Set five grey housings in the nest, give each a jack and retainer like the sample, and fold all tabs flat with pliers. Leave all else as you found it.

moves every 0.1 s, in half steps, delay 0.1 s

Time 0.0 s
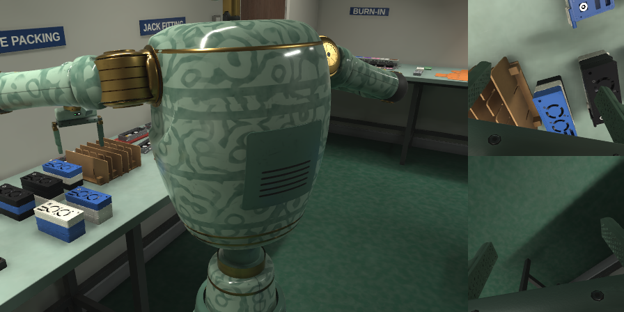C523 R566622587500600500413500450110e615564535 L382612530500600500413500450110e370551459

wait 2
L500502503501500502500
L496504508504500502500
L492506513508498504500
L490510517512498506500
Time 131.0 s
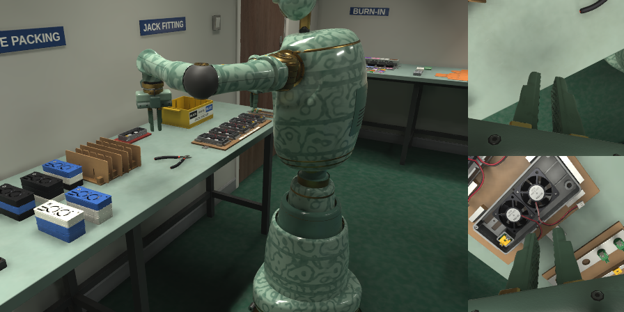C523 R526637740500600500442501582017e595561741 L434607561500600500596500529014e477553502

R527514600502438499500
R520512577503452500500
R513510550503468500500
R506504525502482499500
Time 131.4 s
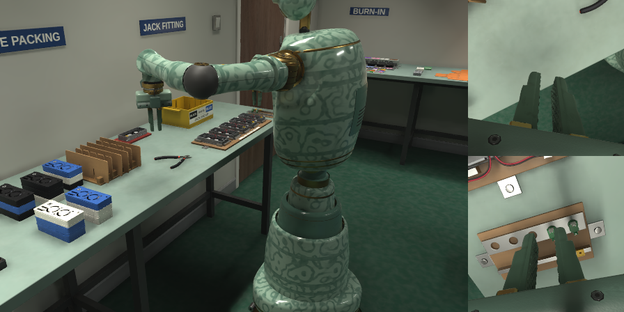C523 R531640759501600500415500553019e597561741 L434607561500600500596500529014e477553502

hold
R500500500
hold
hold
R500506500
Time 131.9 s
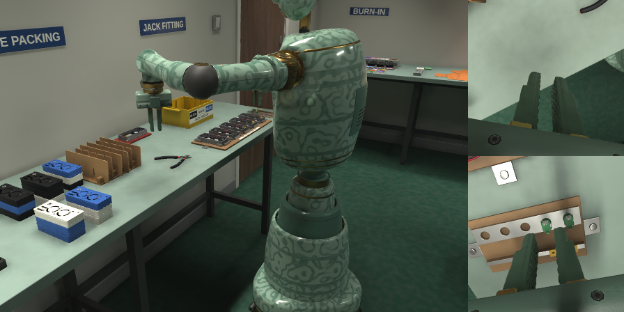C523 R531640761501600501413501549019e597561741 L434607561500600500596500529014e477553502

R500514500500500503500
R500520500
R500524500
R500520500e493500500
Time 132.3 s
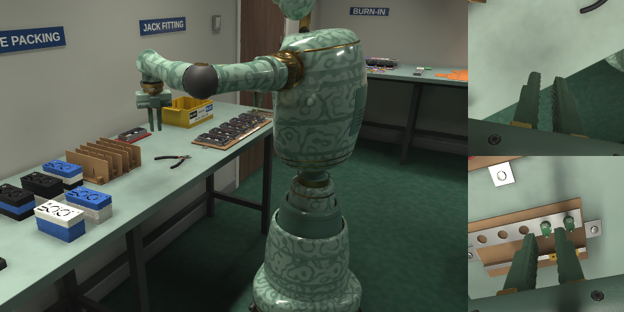C523 R531643761500600500413500549019e596562741 L434607561500600500596500529014e477553502

R500512500
hold
hold
R502500499500500500481
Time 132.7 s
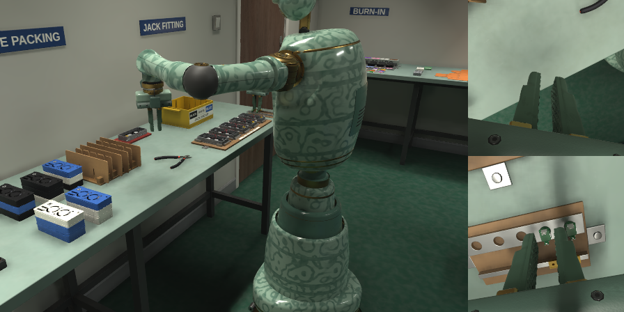C523 R531647761500600500413500549019e595563741 L434607561500600500596500529014e477553502

hold
hold
R500498500
hold
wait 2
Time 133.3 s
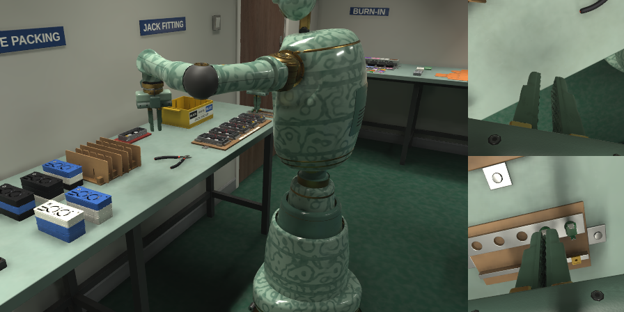C523 R531647761500600500413500549003e595563741 L434607561500600500596500529014e477553502

R500494500
R500486497
R498476491498504501500
R496468481498510501500
R489464451498522501500
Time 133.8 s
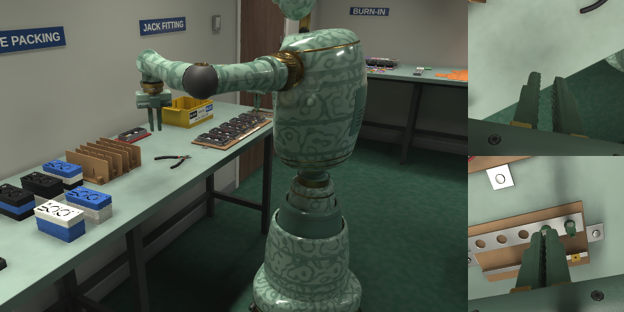C523 R531644761500600500413500550003e596562741 L434607561500600500596500529014e477553502

R478464424497534502500
R474472405495542504500
R471480394494548505500
R468490389494552505500
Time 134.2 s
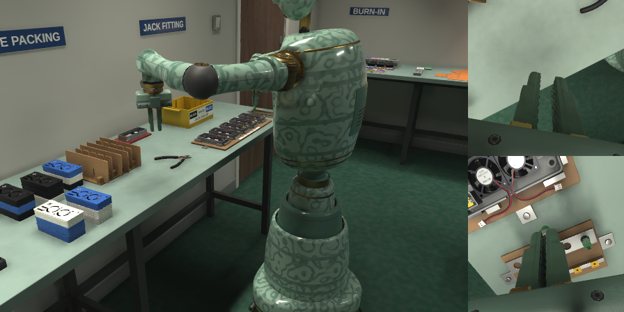C523 R527637746498600499427499568003e597560741 L434607561500600500596500529014e477553502

R467496388494552505500
R467498388495552506500e461504501
R468498387496552508500
R467496388498552507500
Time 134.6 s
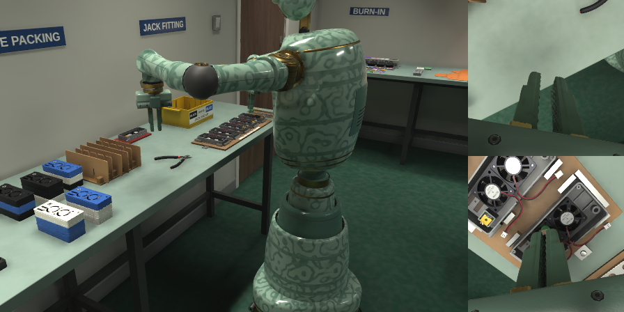C523 R519635722493600498458499591003e591562741 L434607561500600500596500529014e477553502

R468498389498554507500
R468500389498554507500
R469500391499552508500
R467504392500552507500
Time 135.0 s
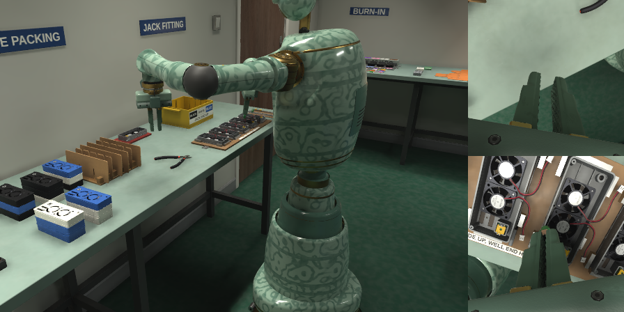C523 R512635698487599501496499600003e577565740 L434607561500600500596500529014e477553502

R467510392500552507500
R469518398502550506500
R472522409502544506500
R481520434501532504500
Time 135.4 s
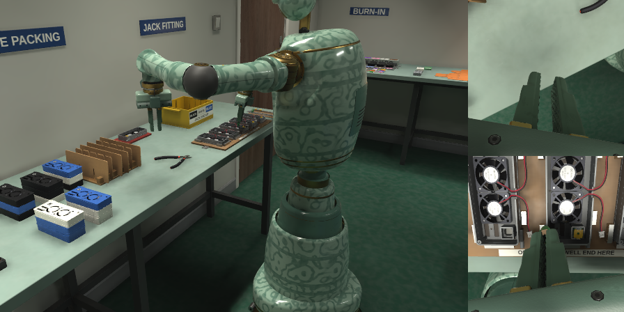C523 R505637675484598507533498594003e554573731 L434607561500600500596500529014e477553502

R491514462500520503500e462508469
R497508482e482496486
hold
hold
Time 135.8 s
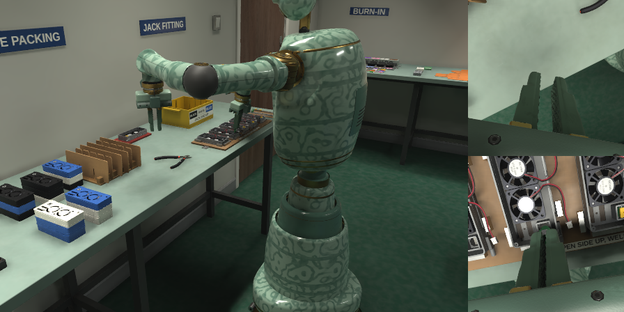C523 R502641665483598511549499587003e544576723 L434607561500600500596500529014e477553502

hold
hold
R500502500502502499500
R498506501503504498500e488492494
R497510500e488490494
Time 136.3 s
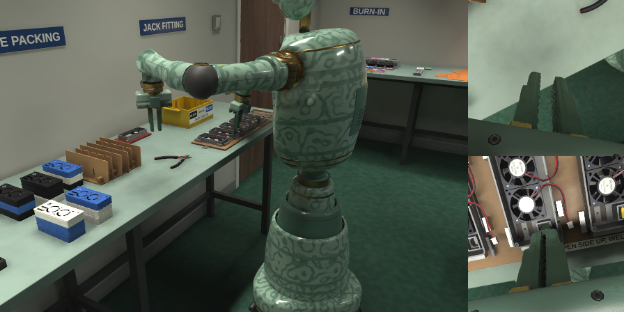C523 R502641665483598511549499587003e544576723 L434607561500600500596500529014e477553502

R499510498e493492498
R501506502
R501504502
hold
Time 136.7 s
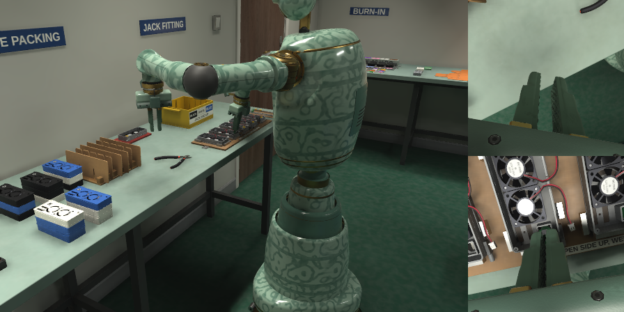C523 R501643665484598512550497587003e542574722 L434607561500600500596500529014e477553502

R500502497
R502502499
R501502502498500497500
R501502502494500492500
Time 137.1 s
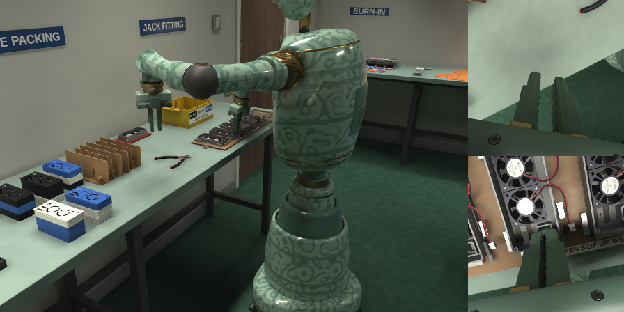C523 R501643665484598512550497587003e542575722 L434607561500600500596500529014e477553502

R500502500493500490500
R498502501493500488500
R498504501493500488500
R498504501494500489500
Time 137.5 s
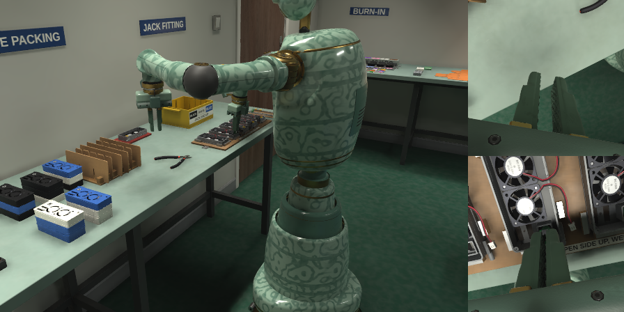C523 R501643665491599508550498587003e542575723 L434607561500600500596500529014e477553502

R498506501497500492500
R498506501498500497500
R501506502499500498500
hold
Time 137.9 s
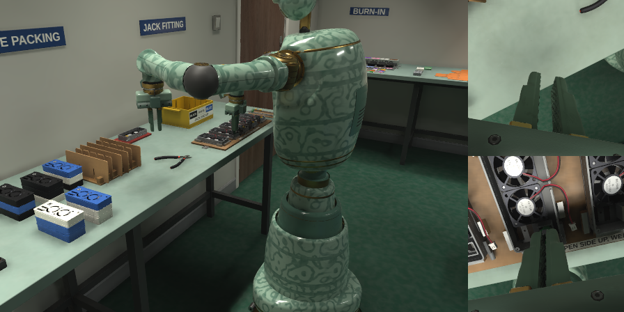C523 R501643665497600505550497587003e542575722 L434607561500600500596500529014e477553502

R501506502
hold
R501500502502500503500
R503496500505500506500
R504490499507500512500
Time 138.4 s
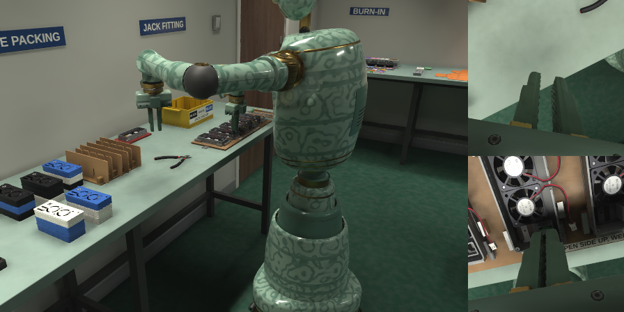C523 R501643665496600505550497587003e542575722 L434607561500600500596500529014e477553502

R505486496510500517500
R503488498509500516500
R502492499506500511500
R503496500
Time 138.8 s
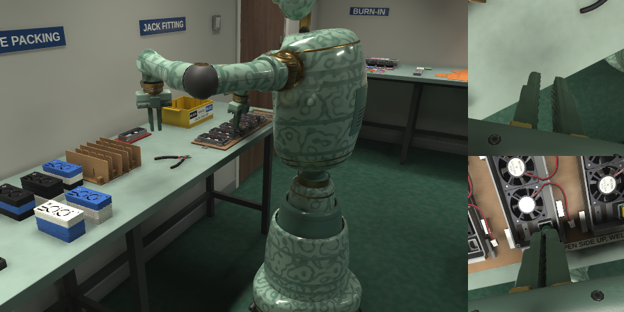C523 R501641665486598511550497587003e542573723 L434607561500600500596500529014e477553502

hold
hold
R500504500494498505500
R501508502488496507500
